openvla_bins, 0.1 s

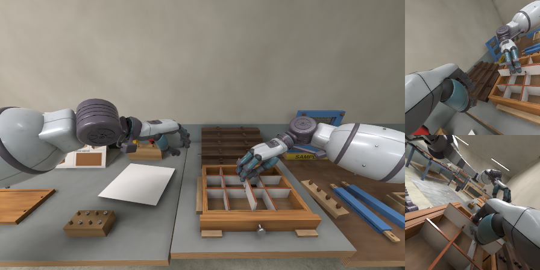R 177 155 513, -39 85 35, -88 -25 -40, 0, tips 27 72 142, 30 91 156, 5 84 156. L -89 57 500, 26 70 67, -61 65 -44, 19, tips 23 -53 151, 30 -96 155, 6 -90 155. Camera 449, 0 -90 -44

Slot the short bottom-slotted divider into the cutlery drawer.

128 129 129 127 128 128 0 128 128 128 128 128 128 128 128 128 128 128 128 128 128 128 42 128 128 128 128 128 128 128 128 128
